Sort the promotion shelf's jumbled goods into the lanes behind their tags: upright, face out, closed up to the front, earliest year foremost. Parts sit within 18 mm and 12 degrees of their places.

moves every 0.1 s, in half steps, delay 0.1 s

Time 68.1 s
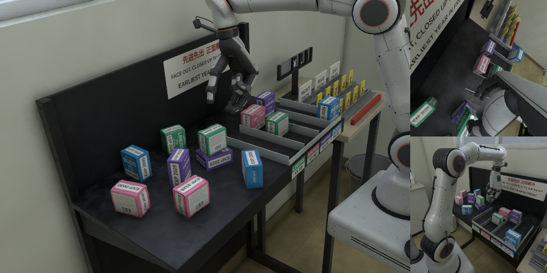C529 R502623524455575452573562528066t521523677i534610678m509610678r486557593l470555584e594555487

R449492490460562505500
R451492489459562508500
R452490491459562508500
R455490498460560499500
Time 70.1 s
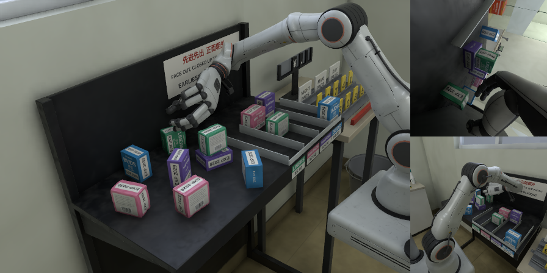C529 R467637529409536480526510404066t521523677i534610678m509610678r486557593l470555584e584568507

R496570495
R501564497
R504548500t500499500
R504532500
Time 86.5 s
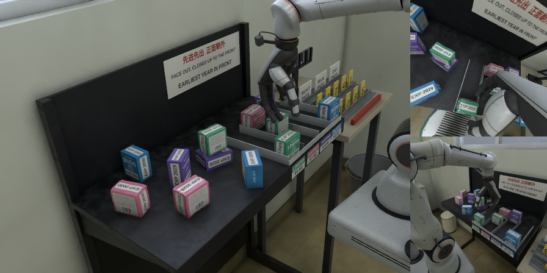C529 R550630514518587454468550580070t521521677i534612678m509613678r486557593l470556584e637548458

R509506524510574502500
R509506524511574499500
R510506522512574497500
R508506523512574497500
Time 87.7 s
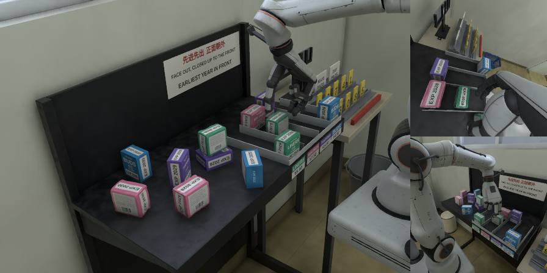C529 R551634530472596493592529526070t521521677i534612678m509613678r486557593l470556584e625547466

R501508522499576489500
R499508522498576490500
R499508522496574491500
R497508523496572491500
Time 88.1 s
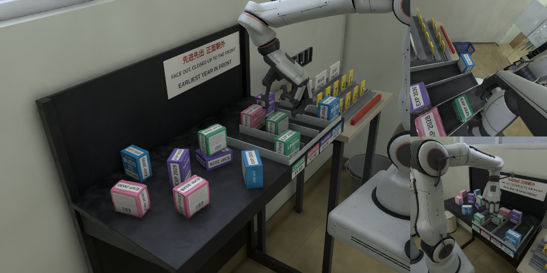C529 R551636536480598506594521471070t521521677i534612678m509613678r486557593l470556584e613549476

R499506522496568491500
R500506520495556494500
R501502511497534497500
R502500504
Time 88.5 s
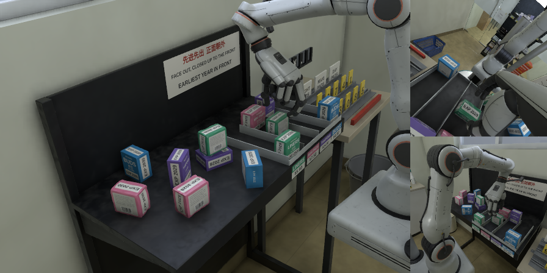C529 R551637540490599509574514434070t521521677i534612678m509613678r486557593l470556584e605551484

hold
hold
R498532501501498502500
R495562502502498504500
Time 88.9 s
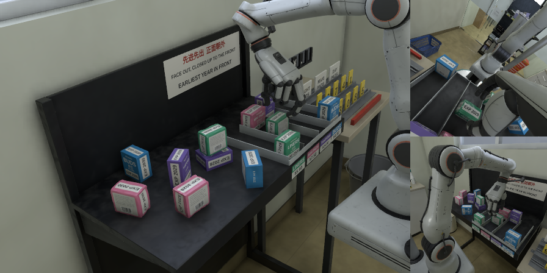C529 R551639540489599510575515435070t521521677i534612678m509613678r486557593l470556584e605551484

R495562502
R500542500
R502520499
R502506499
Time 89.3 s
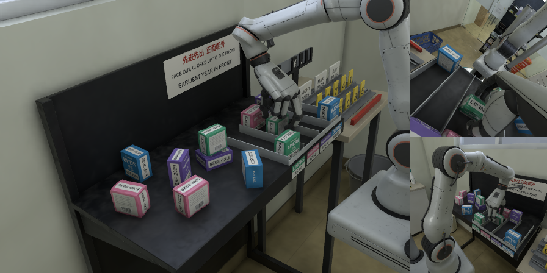C529 R550650540488599510575515435070t521521677i534612678m509613678r486557593l470556584e603552486

hold
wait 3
Rt500507500i500494500m500494500
Rt500513500i500489500m500488500
Rt500513500i500488500m500487500
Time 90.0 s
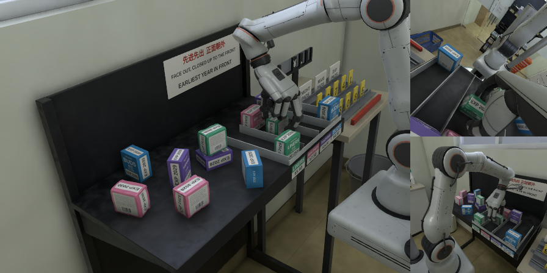C529 R550650540488599510575516436063t521525677i534608678m509609678r486557593l470556584e603552486

Rt500501500i500499500m500499500
Rt501504499i500498500m500497499r500500499l500500499
Rt500501500i500497500m500496500r500500501l500500501
Rt500504500i500495500r500500501
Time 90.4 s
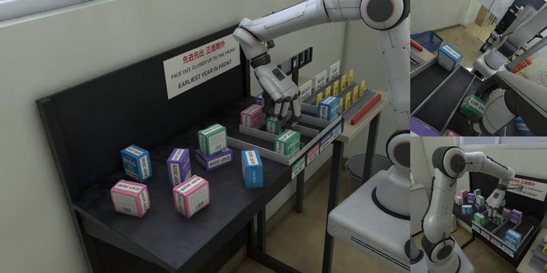C529 R550650540488599510575516436046t521533676i534601678m509601678r486557593l469556584e603552486

Rt500501500i500499500m500499500l501500501
Rt500506499i500497499m500497499r500500498l501500498
Rt501510498i500495499m500495498r500500496l501500496
R502478499500498500500t501510498i499494499r500500496
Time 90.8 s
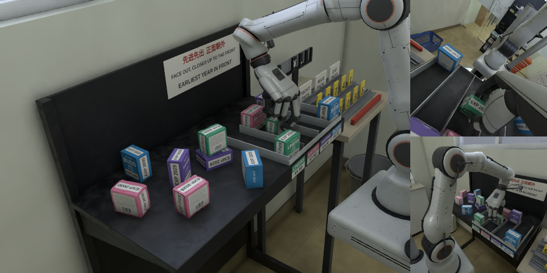C529 R550650540488599510575516436039t521537676i534598678m509597678r486557593l470556584e603552486

R502442499m500496499r500500496l501501496
R501412497500486500500t500506499r500500496l501501496
R499402494500466500500t500505499r500500496
R493420490502446499500t500504500r499501496l500501497
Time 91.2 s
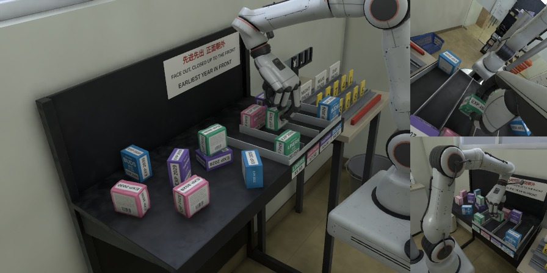C529 R549636540487599509580516442032t522541676i533595677m509594677r486557587l470557578e606551483

R490462487501436497500t500502500i500498500r499501496l500501497
R490492487501430497500t500501500i501499500m500499500
R491506489501426497500t500501500r500502499
R490506487501426497500t499500500r500501502l500499502
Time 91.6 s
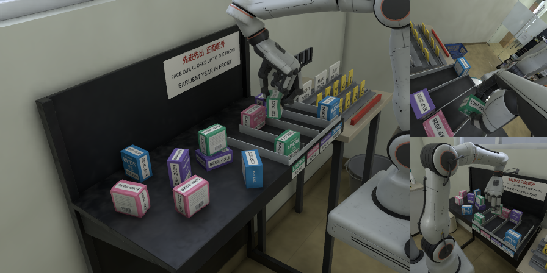C529 R547629537484599502598516487034t522540676i534595678m509595678r486558583l470558575e610549477

R489506485500428500500r500501504l500499503
R490506487500428500500t500501500r500500504l501499504
R490506487502428499500t500501500r500500504l501499503
R490506487503430501500m500499500r500499503l501499503
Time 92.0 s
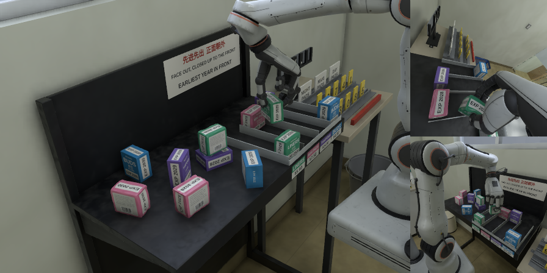C529 R545631534486599493590515540036t521538677i534595678m509595678r486558587l470557579e616548471

R490504487501428502500r500499503
R489504485501428502500l500500502
R487506486501428502500
R487506486503428501500r500500501
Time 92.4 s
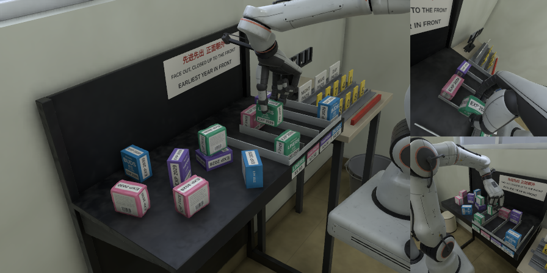C529 R542633531492599487556516581036t521537677i534595678m509595678r486557591l470556582e627547466

R489504485501430502500t500501500
R489504485501428502500l501500501
R490506487501428502500
R490506487501428502500
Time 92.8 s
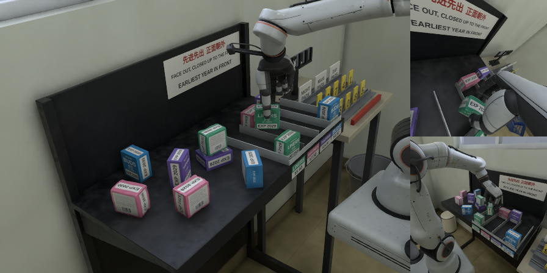C529 R539634528500599485505515599037t521537677i534595678m509595678r486557591l470556583e636548462

R487506486501428502500r500500501
R487506486500428504500
R489506485500430504500
R490508487500436504500
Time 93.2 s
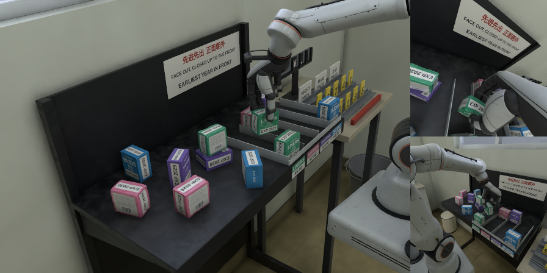C529 R537636524508599487453516587037t521537677i534594678m509595678r486557592l470556583e641549458

R491510489499444503500
R495510494499462503500
R499504498499482503500
hold
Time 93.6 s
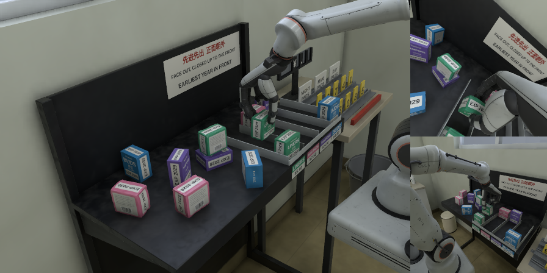C529 R535639522512599491425515564037t521537677i534594678m509595678r486557592l470556583e641549456

R500498500499502503500
hold
hold
hold
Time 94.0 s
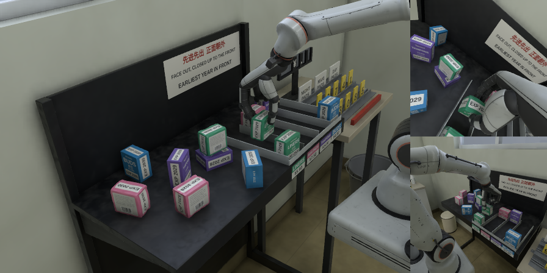C529 R535638522511599490425515564037t521537677i534594678m509595678r486557592l470556583e641549456

R506530499498506495500
R509558496495512489500
R505560498494510492500
R502540499
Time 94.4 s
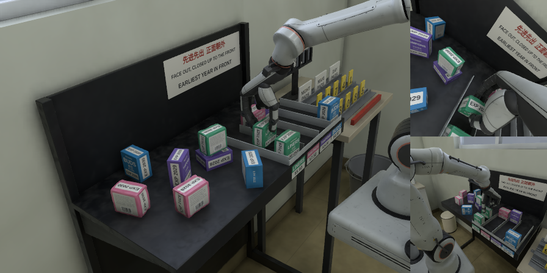C529 R536648522516598487430521568037t521537677i534594678m509595678r486557592l470556583e637548459

R502518499
R502506499
hold
hold
Ri500500501m500499500
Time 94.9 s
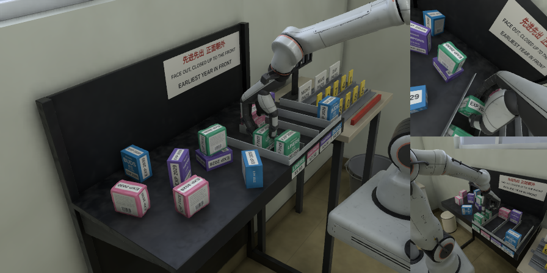C529 R536650522516598487430521568037t521537677i534594678m509595678r486557592l470556583e636548460

Rt500499500i500503501m500502500
Rt500493500i500509500m500508500r499500501l500500501
Rt500490500i500512500m500511500
Rt500491500m500509500r500500501
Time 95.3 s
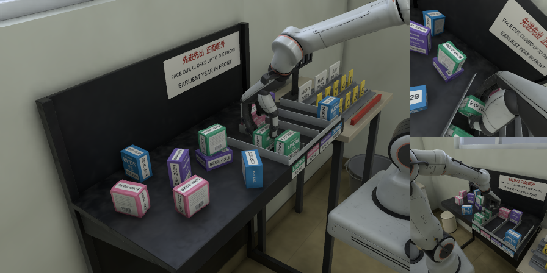C529 R536650522516598487430520568051t521530677i534603678m509603678r486557593l470556584e636548460

hold
hold
hold
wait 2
R502492499
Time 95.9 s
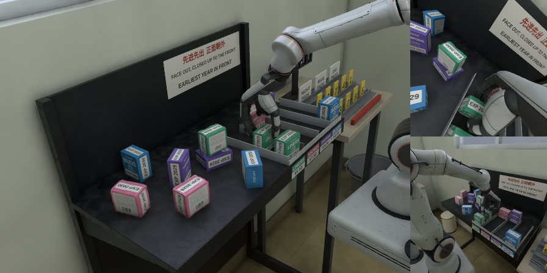C529 R536650522516598487430520568061t521525677i534607678m509607678r486557593l470556584e636548460

R502458499
R497424503499500498500
R475412522498500496500
R451424547495498494500
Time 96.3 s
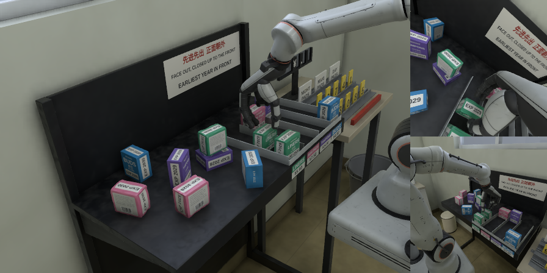C529 R534637523516598486430521568061t521525677i534607678m509607678r486557593l470556584e637548459

R438456570489498490500
R439488583485498487500
R454504591484498483500
R477504594482496480500
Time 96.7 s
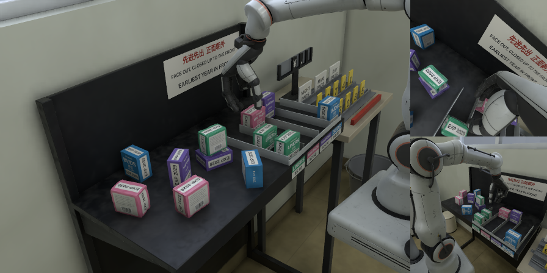C529 R522632539526594477431535564061t521525677i534607678m509608678r486557593l470556584e614548475

R493504591479496479500
R520524583479496479500
R546548571479498479500
R542566544486498484500
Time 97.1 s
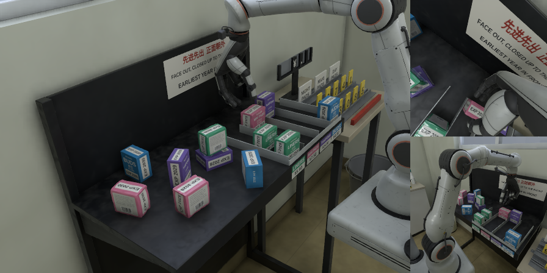C529 R526637556542583464437555555061t521525677i534607678m509608678r486557593l470556584e598556494

R522572519494498492500
R519550489
R530518475
R536498468
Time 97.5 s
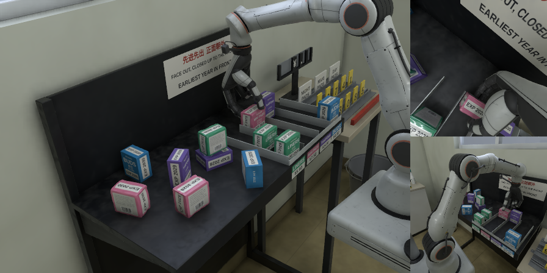C529 R532647556546580461439560552061t521525677i534607678m509608678r486557593l470556584e598557495

R536496468
R536498468
R537498470
R537498470
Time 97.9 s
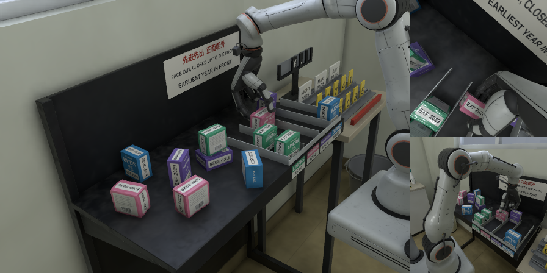C529 R539647550545581462439559553061t521525677i534607678m509608678r486557593l470556584e604552488

R539498469
R538498467
R536498468l500499501
R535498471
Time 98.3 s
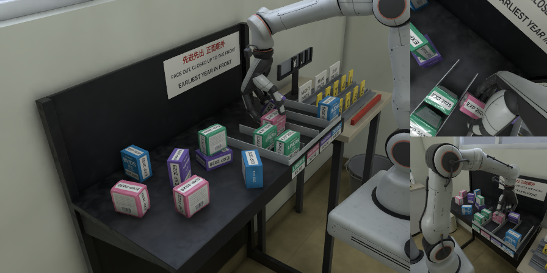C529 R547647543545581462439559553061t521525677i534607678m509608678r486557593l470556584e611550482

R537498470
R536498468
R536498468
R537500470
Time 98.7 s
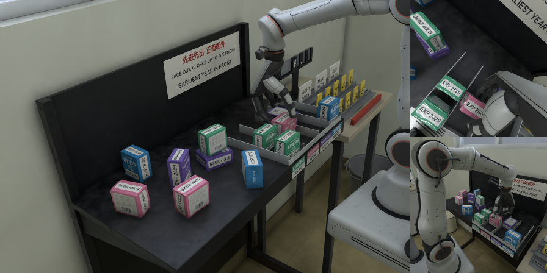C529 R555647537545581462439559553061t521525677i534607678m509608678r486557594l469555585e618548475

R537500470
R536498468
R534498469
R535498471
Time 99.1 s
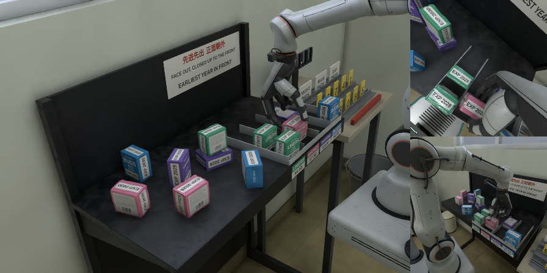C529 R562647530545581462439559553061t521525677i534607678m509608678r486557594l469555585e624547467

R532498474
R521498484
R508500494
hold
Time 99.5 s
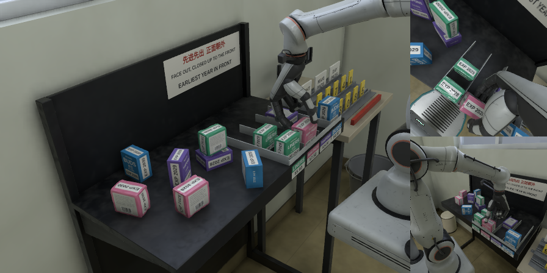C529 R567647526545581462439559553061t521525677i534607678m509608678r486557594l469555585e628547463

hold
hold
R494488505t500499500i500501500m500501500
R486474508t500494500i500507500m500507500
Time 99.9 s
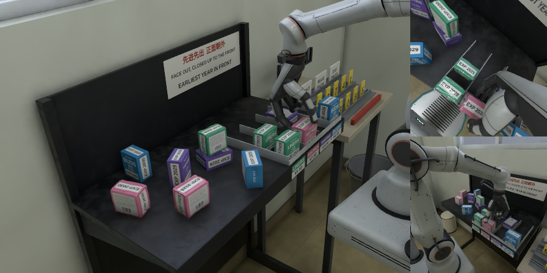C529 R566646527545581462439559553061t521525677i534608678m509608678r486557594l469555585e628547464

R480444500503500501500t500492500i500508500m500508500
R474418481505500502500
R449420451510500502500
R422442426514502502500
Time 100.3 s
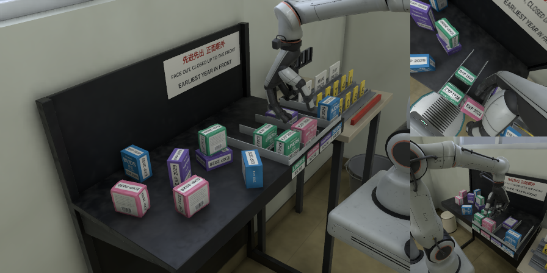C529 R559632523544583466438556556077t521517677i534615678m509616678r486557594l469555585e631548462

R405470412517502503500
R400488407518500505500
R400498407518500505500
R398500406516500506500
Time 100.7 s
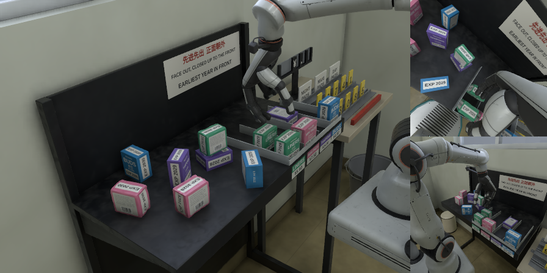C529 R538628504542588478438545564077t521517677i534615678m509616678r486557594l469555585e631547464

R398500406516500506500
R399502403517498508500
R399502403517498508500
R400500405518498505500
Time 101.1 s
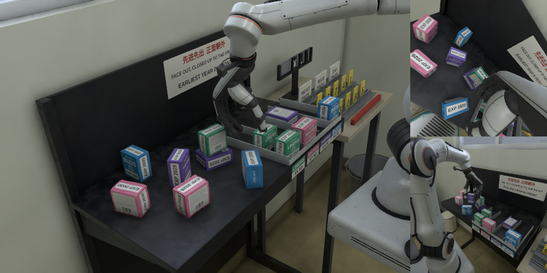C529 R516628484539592492435534568077t521517677i534615678m509616678r486557594l469555585e619547467

R398500406518498505500
R400502405516498506500
R400506405516498506500
R404512410518498505500
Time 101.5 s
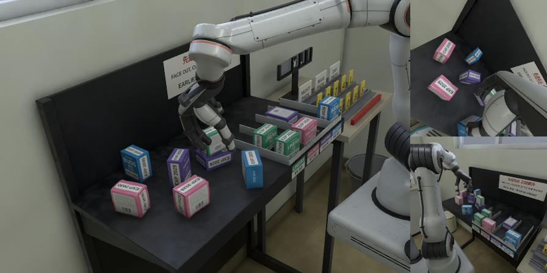C529 R494628465536593506434522572077t521517677i534615678m509616678r486557594l469555585e597552461

R419532425515496504500
R438550442510496502500
R467538471
R490516492
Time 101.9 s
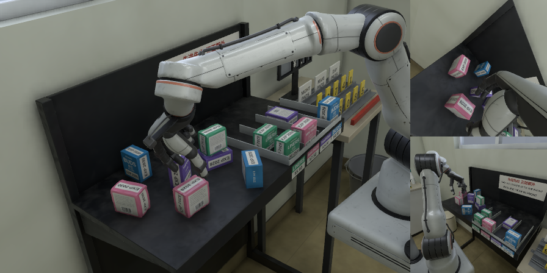C529 R480635452535592515432515572077t521517677i534615678m509616678r486557594l470555585e582560453

R502500504
R503500503499500503500
hold
hold
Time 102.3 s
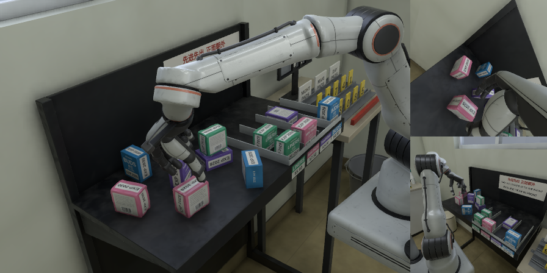C529 R480636452534593514432514572077t521517677i534615678m509616678r486557594l470555585e583559454

R505534502500502500500
R508566503
R507570501
R504548500
